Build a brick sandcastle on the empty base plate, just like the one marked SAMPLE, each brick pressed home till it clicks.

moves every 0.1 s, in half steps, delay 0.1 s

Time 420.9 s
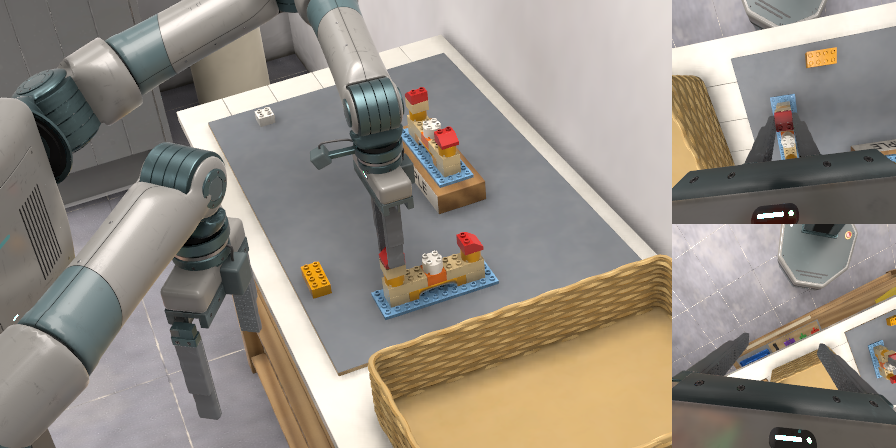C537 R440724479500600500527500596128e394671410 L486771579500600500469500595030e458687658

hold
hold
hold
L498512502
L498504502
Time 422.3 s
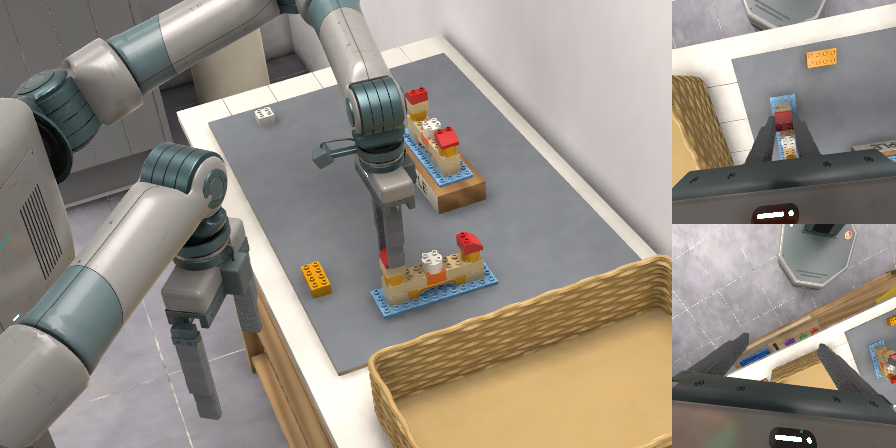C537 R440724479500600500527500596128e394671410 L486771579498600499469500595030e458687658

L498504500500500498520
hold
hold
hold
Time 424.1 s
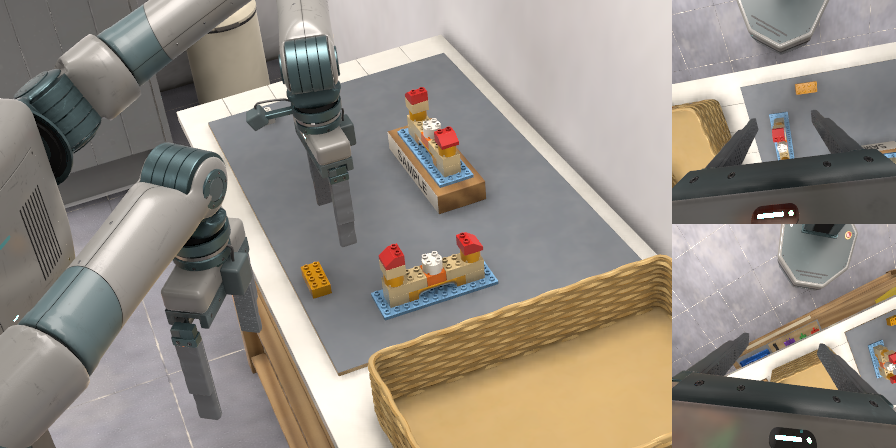C537 R440724479500600500527500596128e394672410 L466751580501600500469500595100e451675663

L492496501
hold
hold
hold
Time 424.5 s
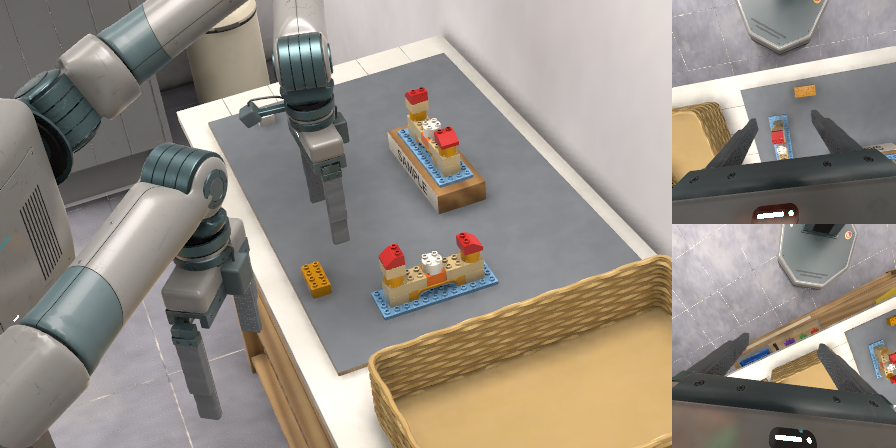C537 R440724479500600500527500596128e394672410 L465750580500600500469500595100e451675663

hold
hold
hold
hold
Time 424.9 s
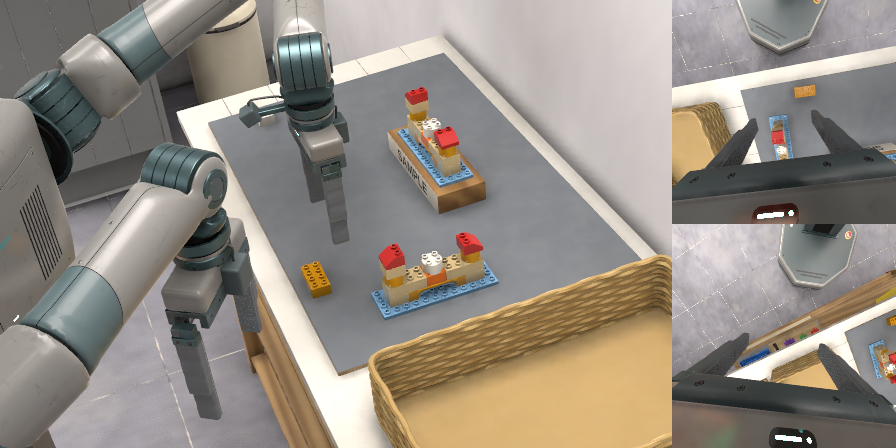C537 R440724479500600500527500596128e394672410 L465750580500600500469500595100e451675663

hold
hold
hold
hold
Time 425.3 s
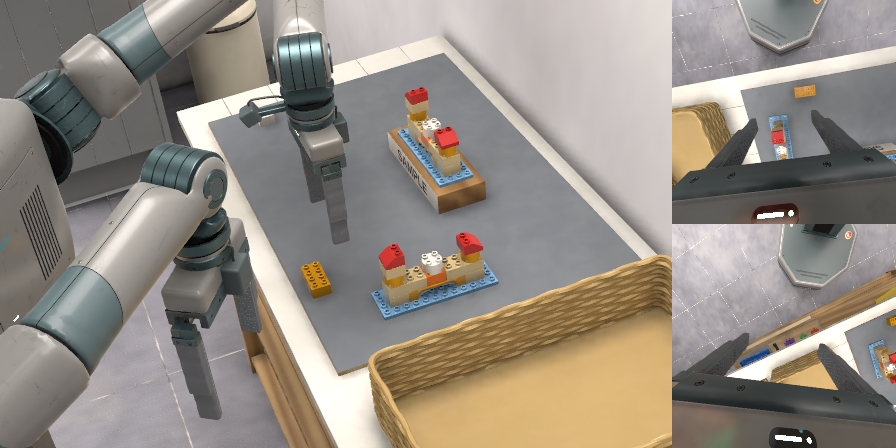C537 R440724479500600500527500596128e394672410 L465750580500600500469500595100e451675663

done
